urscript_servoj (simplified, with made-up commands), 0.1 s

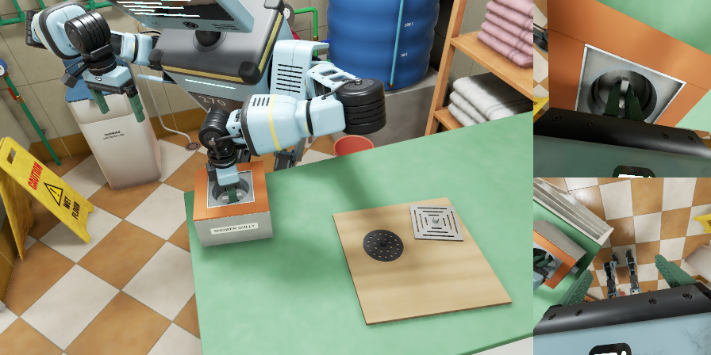R joints 155 29 -89 103 -57 99 -103, 419 -100 266, 0 0 -100, 0 -100 0, 110. L joints -36 133 72 123 102 -81 -159, 427 194 77, 0 0 -100, 78 63 0, 10. Torso joints 347. Base. Camera 986 644 784, -63 -38 -68, -44 89 -10
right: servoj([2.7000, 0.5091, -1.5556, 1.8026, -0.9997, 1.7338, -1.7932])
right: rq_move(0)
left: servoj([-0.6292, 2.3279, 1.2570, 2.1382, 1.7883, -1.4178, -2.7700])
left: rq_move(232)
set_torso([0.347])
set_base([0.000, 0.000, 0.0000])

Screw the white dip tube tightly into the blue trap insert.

left: servoj([-0.6336, 2.3272, 1.2548, 2.1404, 1.7734, -1.4047, -2.7740])
left: rq_move(181)
